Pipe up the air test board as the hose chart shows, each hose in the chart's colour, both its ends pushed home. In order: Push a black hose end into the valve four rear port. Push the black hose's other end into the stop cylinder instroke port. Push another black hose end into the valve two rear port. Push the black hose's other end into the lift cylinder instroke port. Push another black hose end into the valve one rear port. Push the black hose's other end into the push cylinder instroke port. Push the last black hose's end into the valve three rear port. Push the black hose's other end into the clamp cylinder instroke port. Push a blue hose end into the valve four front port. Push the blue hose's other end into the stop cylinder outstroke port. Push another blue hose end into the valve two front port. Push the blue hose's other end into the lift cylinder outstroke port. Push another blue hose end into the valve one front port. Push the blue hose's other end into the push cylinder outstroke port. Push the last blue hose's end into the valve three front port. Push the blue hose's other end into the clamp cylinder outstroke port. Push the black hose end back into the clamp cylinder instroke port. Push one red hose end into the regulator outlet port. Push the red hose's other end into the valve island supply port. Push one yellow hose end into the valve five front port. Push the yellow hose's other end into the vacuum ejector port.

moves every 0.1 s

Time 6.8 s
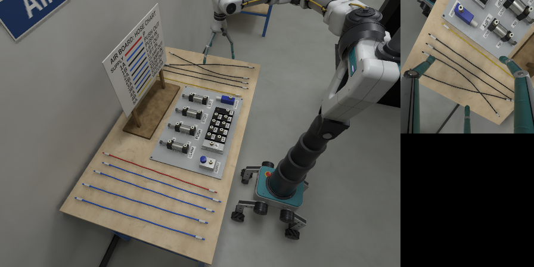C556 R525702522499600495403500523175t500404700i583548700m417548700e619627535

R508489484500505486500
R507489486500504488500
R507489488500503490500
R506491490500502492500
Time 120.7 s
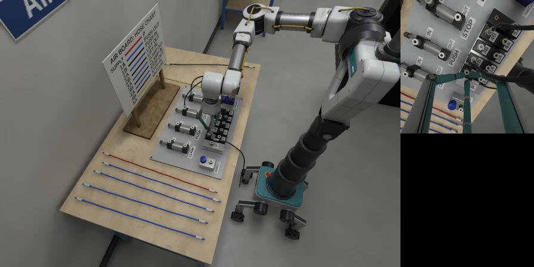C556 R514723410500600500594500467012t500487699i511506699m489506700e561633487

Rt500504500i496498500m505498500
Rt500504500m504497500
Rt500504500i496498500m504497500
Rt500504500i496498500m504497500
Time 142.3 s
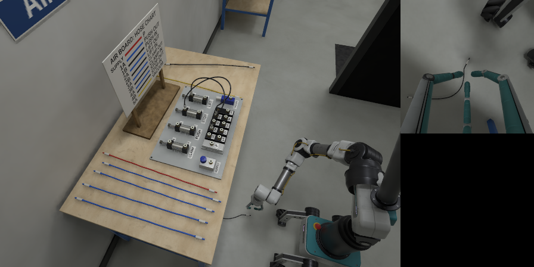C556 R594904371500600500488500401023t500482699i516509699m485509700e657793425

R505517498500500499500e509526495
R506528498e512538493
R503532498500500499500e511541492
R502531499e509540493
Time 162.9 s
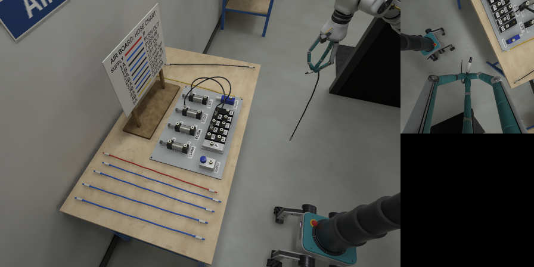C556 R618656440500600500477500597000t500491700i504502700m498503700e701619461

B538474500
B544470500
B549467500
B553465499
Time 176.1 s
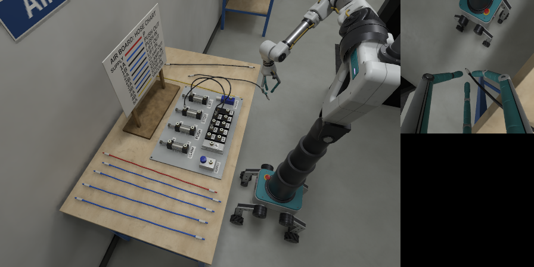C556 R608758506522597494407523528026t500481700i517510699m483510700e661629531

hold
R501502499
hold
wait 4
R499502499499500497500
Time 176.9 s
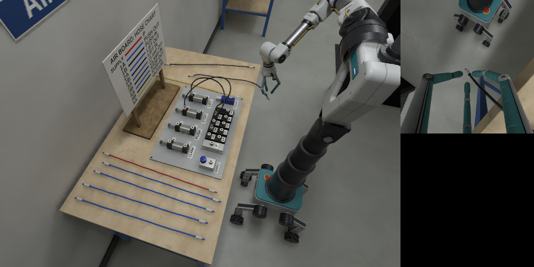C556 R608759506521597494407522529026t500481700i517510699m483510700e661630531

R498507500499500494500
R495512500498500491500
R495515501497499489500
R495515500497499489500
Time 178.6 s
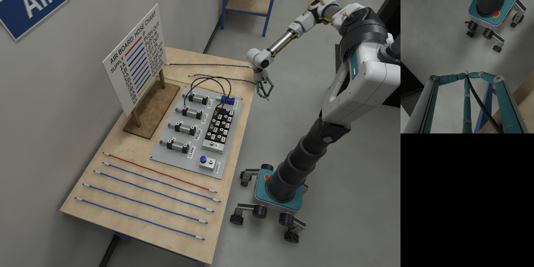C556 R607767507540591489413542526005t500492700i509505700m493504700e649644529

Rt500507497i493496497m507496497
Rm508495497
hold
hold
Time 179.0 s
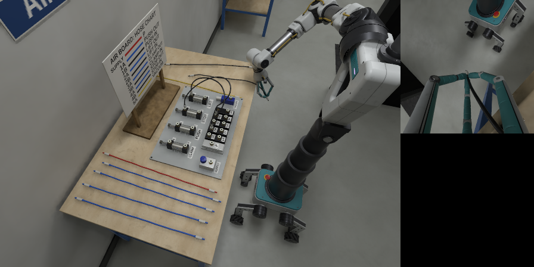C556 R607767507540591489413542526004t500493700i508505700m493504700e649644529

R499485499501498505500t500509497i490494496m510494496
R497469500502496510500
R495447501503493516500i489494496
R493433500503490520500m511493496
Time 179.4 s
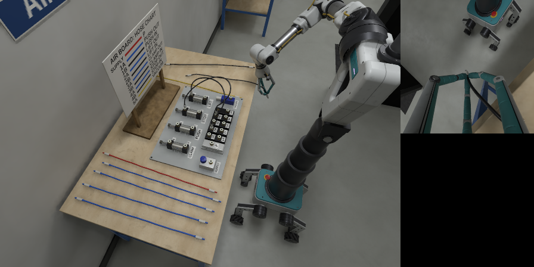C556 R605759507532594492408533523004t500493700i508505700m493504700e655637531

R488423500502485521500
R484419500500481518500
R478418500498476513500
R474419500497473508500
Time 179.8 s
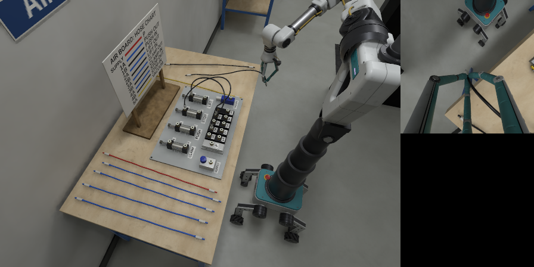C556 R598732508511599497401511503003t500493700i509505700m494504700e668616531

R471420500496470505500
R470420500496469503500
R470420499497468503500
R471420498498467504500
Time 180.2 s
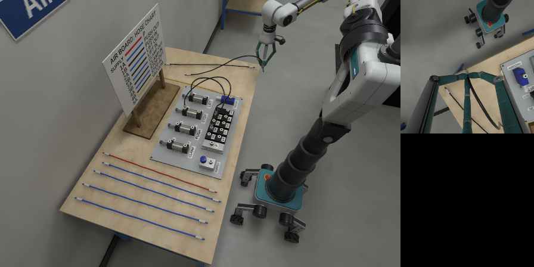C556 R588705509507600497406505468004t500493700i509505700m494504700e670611530

R473420496499464505500
R475419494500461505500
R478419490501457504500
R480419487501454503500
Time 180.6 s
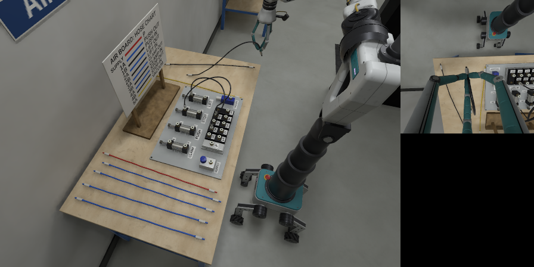C556 R578678508502600498429500430004t500493700i509505700m493504700e665613532

R481418485501452502500e460510508
R482421484501453501500e453507507
R486434486501460500500e457500505
R490451487500469500500
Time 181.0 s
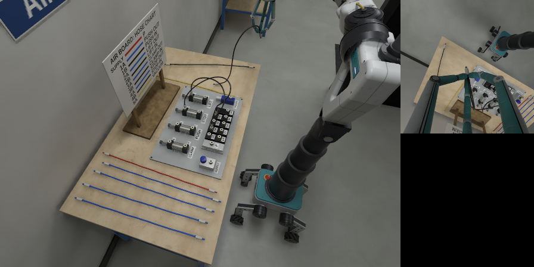C556 R572652503499600500476500403003t500494700i509505700m494504700e650616534

R493463489500476499500
R494468490500479500500t500506498i491495497m508495497
R494468486500476500500i492496497m507496497e494467498
R493467472500468500500e487464497
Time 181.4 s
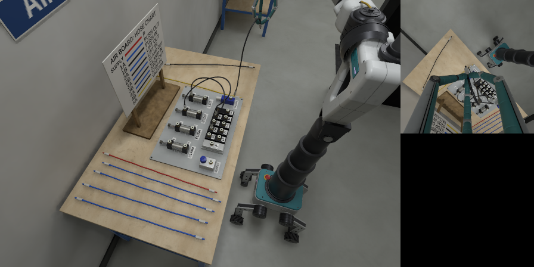C556 R569640500500600500504500400004t500494700i509505700m493504701e642610534

R494467456500459500500e479466496
R495474440500453500500e470472495
R496486429500452500500e466475493
R497496424499453499500e461476490
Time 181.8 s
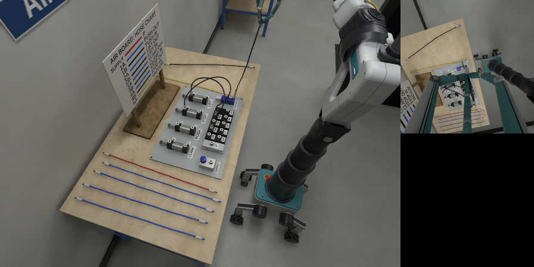C556 R567632483500600500552500415004t500494700i509506700m493504701e631598532

R495503423499457499500e455480487
R491513424498465498500e448487484
R485523427498473497500i492494497m509495496e442495481
R480532430498482497500t500507498i491494496m509494496e439502477
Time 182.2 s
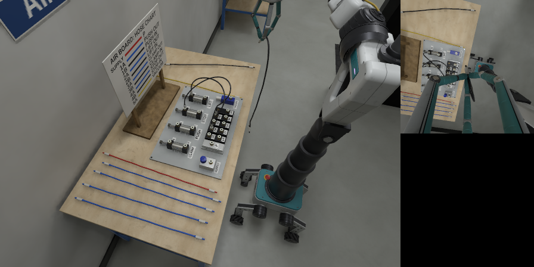C556 R564636457502600500584498446004t500494700i509506700m493504701e612591526

R477539432499488498500i490493495m510494495e438507473
R475542432499491500500t500508497i489493495m511493495e440510470
R475544433499492502500
R475544433499493504500
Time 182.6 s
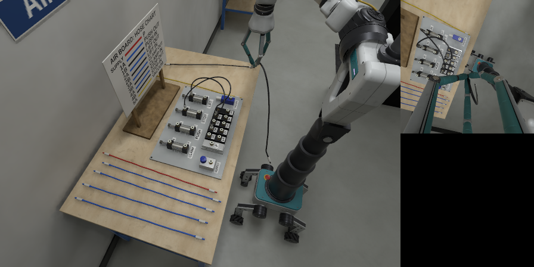C556 R555650434504600501591496458004t500494699i509506700m494504700e589593515

R474545435499494504500
R473545437499494504500
R471546443499495503500
R467548455499495502500
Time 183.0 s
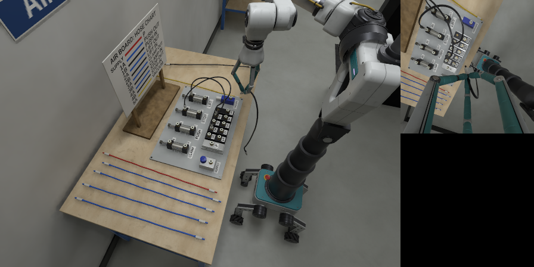C556 R546666413501600501594499465003t500494699i509506700m494504700e570601499

R463551468e476530473
R459553482e485532483
R459552491
R462548497
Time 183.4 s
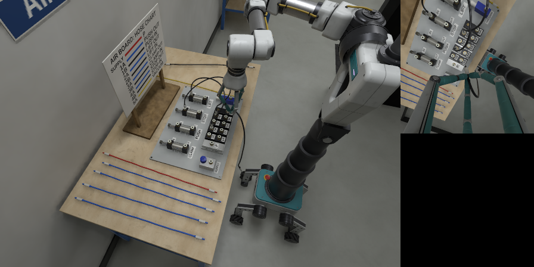C556 R533683404501600500595499468003t500494699i509506700m494504700e562612490

R468539500
R478527500
R487515500
Rt500506498i491494496m508495496
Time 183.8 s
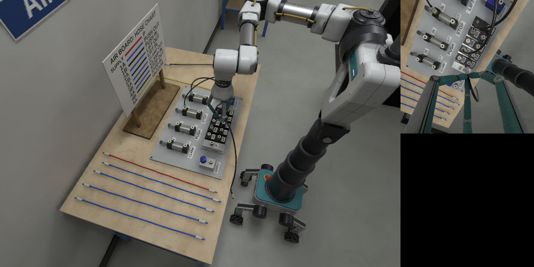C556 R524695405501600500595499467003t500494699i509506700m494504700e561618488

Rt500505499i492495497m507495497
R500499499500500501500
hold
Rt500505498
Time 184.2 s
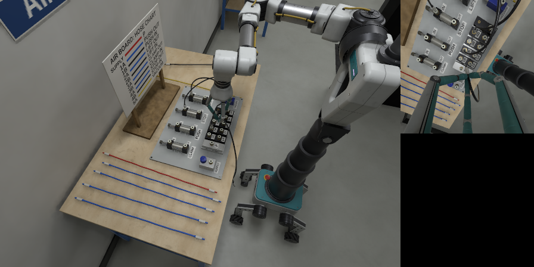C556 R523695405500600500595500467004t500494700i509506700m493505701e561619488

hold
hold
R497511499
R492523499
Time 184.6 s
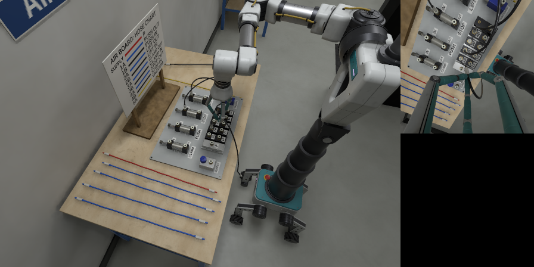C556 R523696405500600500595500467004t500494699i509506700m493505701e561619488

R488538499
R485544499
R487544499
R490537499
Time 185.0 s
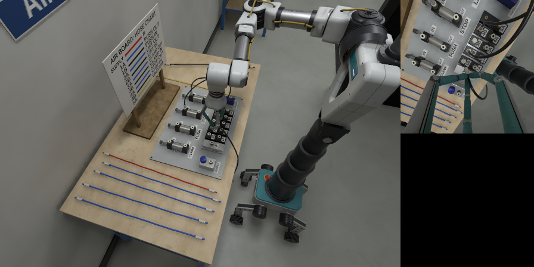C556 R518710405500600500594500467004t500494699i509506700m494505701e560627485

R494525499
R497514499
R499506499
hold
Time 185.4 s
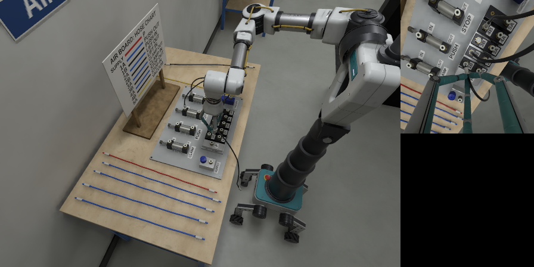C556 R516717405500600500595500467004t500494699i509506700m494505701e560631484

hold
hold
hold
hold
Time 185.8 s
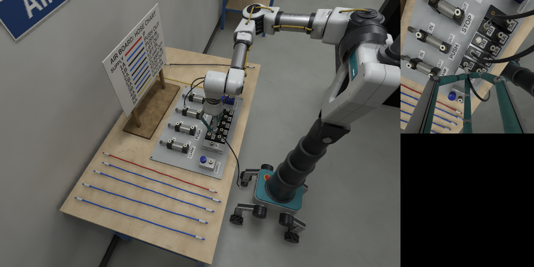C556 R516717405500600500595500467004t500494699i509506700m494505701e560631484

hold
hold
hold
hold
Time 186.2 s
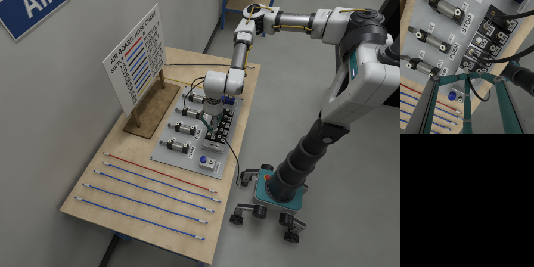C556 R516717405500600500595500467004t500494699i509506700m494505701e560631484

hold
hold
hold
hold
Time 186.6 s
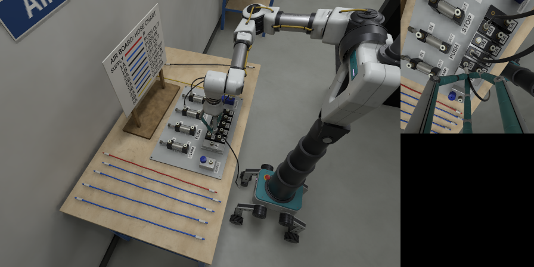C556 R516717405500600500595500467004t500494699i509506700m494505701e560631484

R500503502
R500507504
R500510503
R500510500
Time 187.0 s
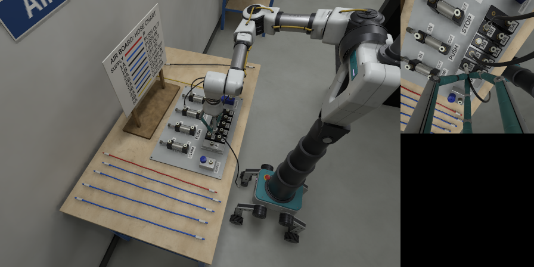C556 R516719406500600500595500467004t500494699i509506700m494504700e561632485

R501509498
R501507497
R501506497e499500498
R501505497
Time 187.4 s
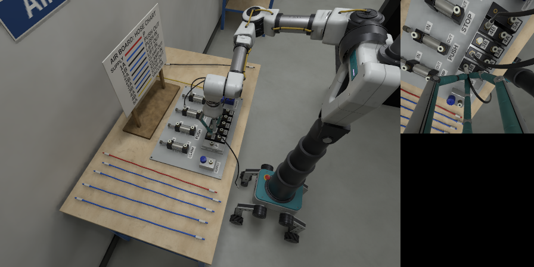C556 R516722406500600500594500467004t500494699i509506700m494504700e561634484

R501504497
R501503498
R499501501
R498499504
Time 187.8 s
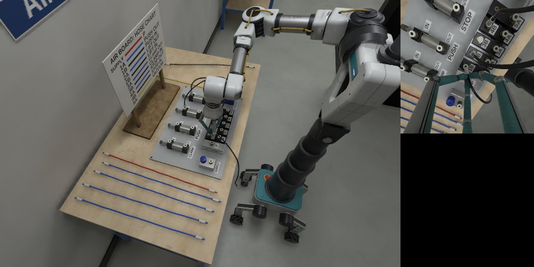C556 R516723406500600500595500467004t500494699i509506700m494504700e561634484

R496497506
R496497508
R495499509
R495500510t500505498i491493496m508495496
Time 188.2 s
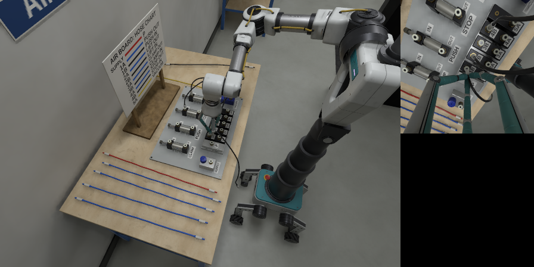C556 R515722408500600500595500467003t500495699i509507700m494504700e561633485

R495500509t500506498i490493496m509495496
R495501508t500507498i489492496m510494496
R497504506
R498507503
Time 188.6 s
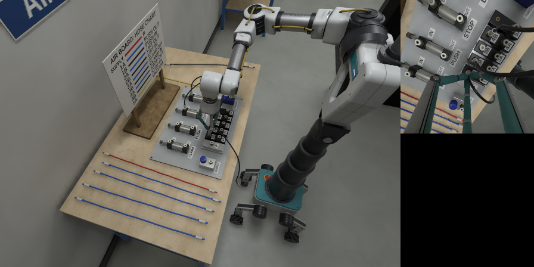C556 R513722410500600500595500467002t500495699i509507700m494503700e562633487

R500507501i488492496
hold
hold
hold
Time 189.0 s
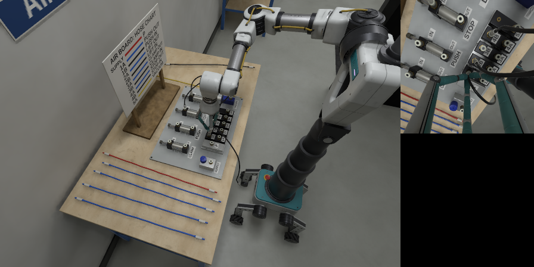C556 R513723411500600500595500467002t500495699i509507700m494503699e562633487

hold
R501507499
R502510499t500511496i484489493m514492494
R502513499t500514495i480487492m518490492
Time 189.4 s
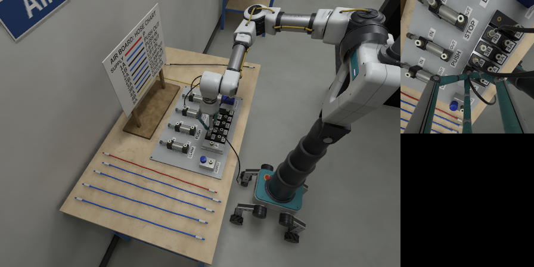C556 R512723411499600500595501467002t500495699i509506700m495503699e562633486

R502516500i480487491
R502518501
R502520501
hold
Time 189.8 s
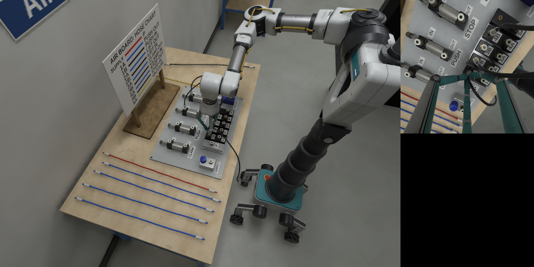C556 R512724410499600499595501467001t500495699i509506699m495502698e562634486

hold
hold
Rt500513495i480487493
hold
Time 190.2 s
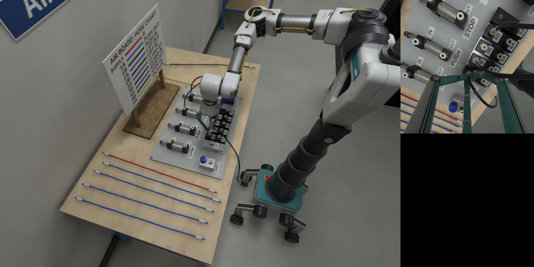C556 R513725410499600500595501468001t500496699i509507698m495503698e562635485

hold
R502509502
R502505502t500508497i484490495m513493495
R502502502t500498499i495496498m502500498
R502500502t500489501i504501501m492505501
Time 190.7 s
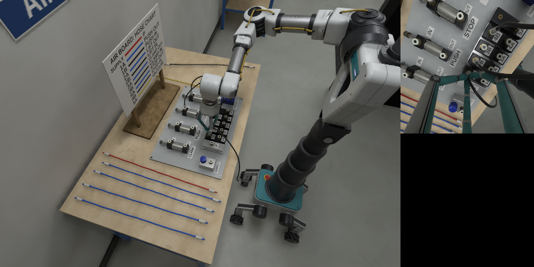C556 R513725410500600500595500467002t500495699i509506699m495502698e562635486

R501498502t500487501i506503501m490507501
R500495501t500490501i508503501m491508502
R497486502t500497500i504502500
R494476504i501500500m499501500
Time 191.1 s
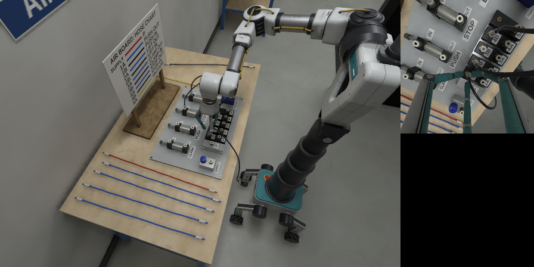C556 R513724411500600500594500467023t500482699i515509699m484510699e562634487

R488463509m501499500
R484452513i499499500
R480440516m501499500e499465507
R480432517t500497500i503501500m497501500e500461507
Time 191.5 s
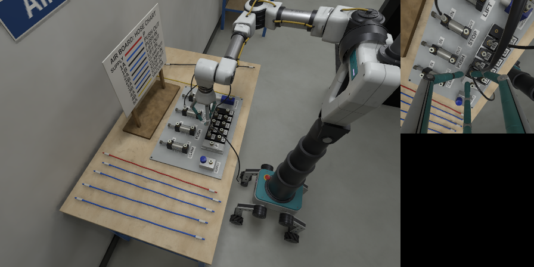C556 R507709416499600500594500467022t500482699i515509699m485509700e562626489

R483426514t500494500i507503500m495503500e500459505
R490426508500501499500i506503500
R502432499500504499500
R515442490501509499500
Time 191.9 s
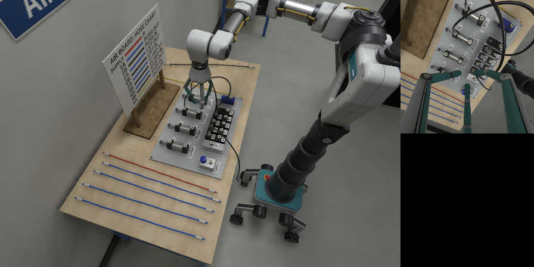C556 R503688420500600500594500467034t500477699i521512699m480512700e562612490

R532461479501518500500i499500500e502477501
R546480470501526500500e502483501
R558498464500534500500
R564509461500539500500
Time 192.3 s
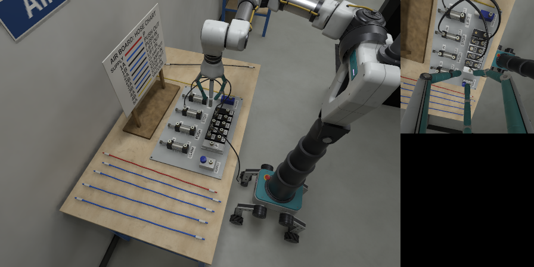C556 R516675411499600500582501442034t500476699i520512699m480512700e563605490

R566516461500542499500
R566521463500543499500t500502500i498499500m502499500
R563529470499544499500t500504499i495497499m505497499
R560537479500546499500t500501500i499499500m501499500
